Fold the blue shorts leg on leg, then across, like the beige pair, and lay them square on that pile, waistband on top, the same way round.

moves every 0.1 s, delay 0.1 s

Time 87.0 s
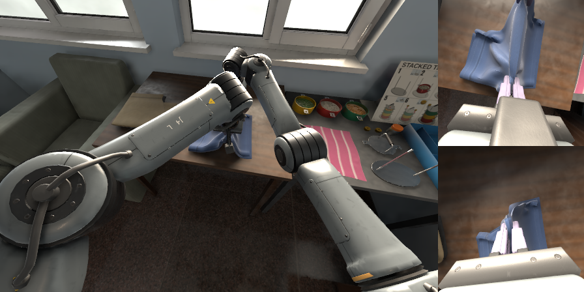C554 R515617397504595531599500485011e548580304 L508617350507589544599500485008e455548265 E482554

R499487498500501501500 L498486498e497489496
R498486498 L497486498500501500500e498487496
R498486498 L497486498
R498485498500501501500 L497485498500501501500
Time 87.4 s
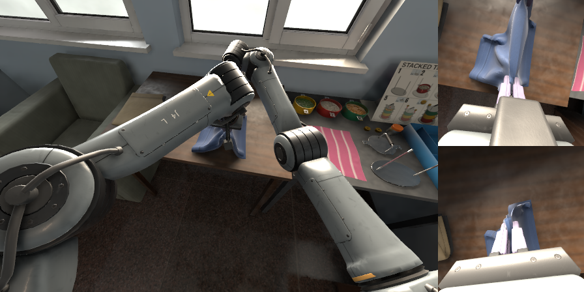C554 R514611396504595531599502484011e547578304 L507611349507589544599501484008e454544263 E482554

R499485498 L496485498
R499485498500502501500 L496485498501501501500
R498485498 L496485498501502501500
R497485497501501501500 L495485498500502501500
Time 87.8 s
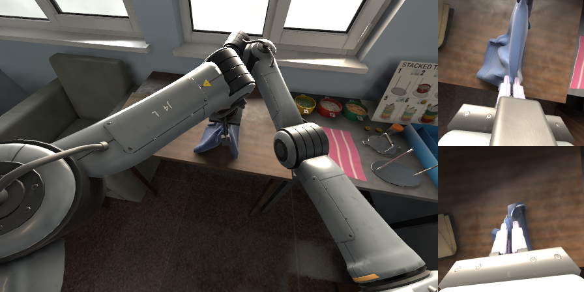C554 R514604395503595531598503482011e547575304 L506604348506589545598502482008e453540262 E482554

R497484497501502501500 L494484498500502501500
R498485497500502501500 L494484497500502501500
R497483497500502502500 L494484497500502502500
R497483497501503502500 L492483498501503503500
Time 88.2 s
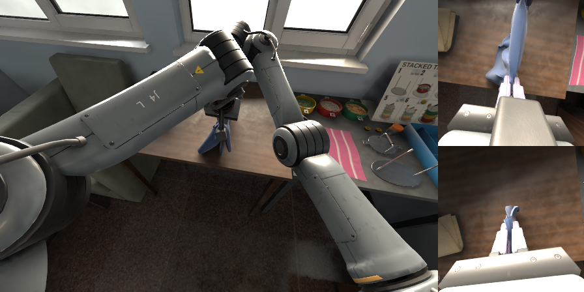C554 R513598393502595531598504480011e545573303 L503598347506589544598504479008e451536261 E482554

R497482497501505503500e494500500 L490481498501504503500
R496482496501505503500e494501499 L488482498501504503500
R495483495501505504500e495498499 L488483498501505504500
R496483496501506504500e495498499 L487484498501506505500
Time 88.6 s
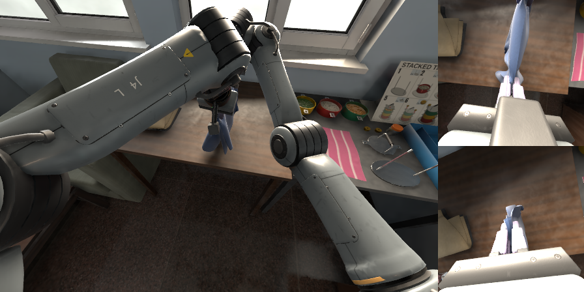C554 R511590392500595532596509474011e543572303 L499590346505589545596508474008e449532258 E482554

R496484496502506504500e495500498 L486483499502506505500
R495487496502507505500e494503499 L485486499502507505500
R494490496502507505500e493508498 L484489499502507505500
R494491496502507505500e493508498 L484491500502507505500
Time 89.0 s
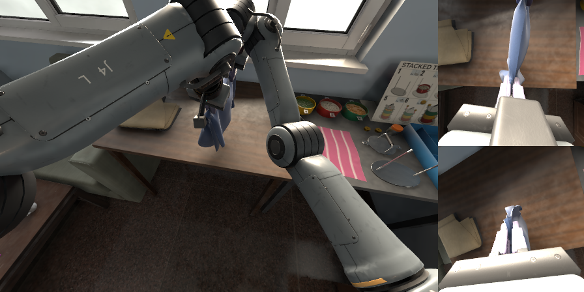C554 R509584390497594535592516465011e541572302 L493583345502588547592516465008e445527256 E482554

R494494496502507505500 L483494501502507505500
R494496496502507505500 L483495501502507505500
R494497496503507505500 L482496501503507505500e485493494
R493497496503507505500 L482497501503507505500e485493493
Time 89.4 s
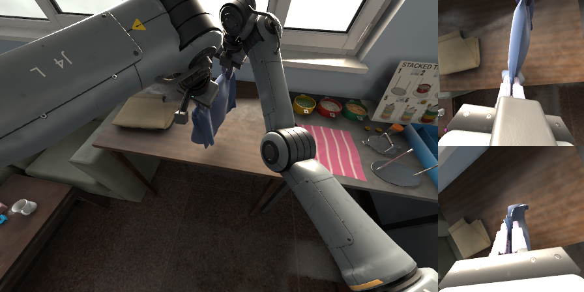C554 R506580388493592538587524456011e538576301 L486580346501587549587524456008e440525253 E482554

R492498496503508505500 L482497502503508505500
R492498496503508505500 L481497503503508506500
R492497496504508505500 L480497503504508506500
R491497496504509505500 L480497503504508505500
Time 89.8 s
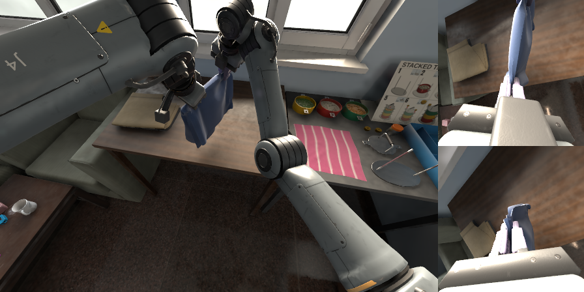C554 R503580386491590543579533448011e535582299 L478579346500585553579533448008e433523251 E482554

R490498495504509506500 L479498504504509505500
R490498495504508506500 L479498504505509506500
R490498496505508505500 L480497505505509505500
R490498496505509505500 L480497505505509505500
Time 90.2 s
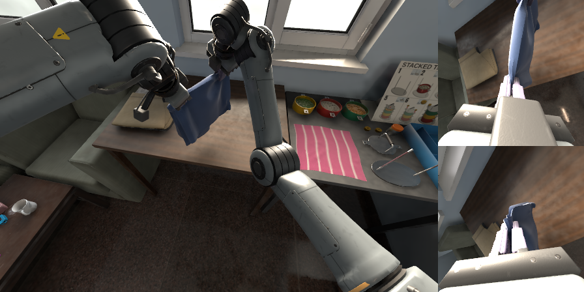C554 R499578384489586550568543441011e533587297 L469579348501581558568542440008e425522248 E482554

R490498496505509505500 L479498505505508505500
R489499495505509505500 L479498506505508505500e482500491
R489499495505509504500 L479499506505509505500e482500490
R490499496505509504500 L480499506506509505500e480504491
